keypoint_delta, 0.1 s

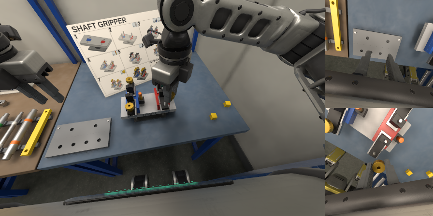R 26 257 234, 1 100 0, 53 0 85, 26. L -313 236 202, 0 100 0, 99 0 12, 36. Base. Head -6 54. Camera 423, 0 81 58, 100 0 0

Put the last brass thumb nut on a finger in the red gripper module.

R485506499515500520481500480 L500500500 B500500500 E500499
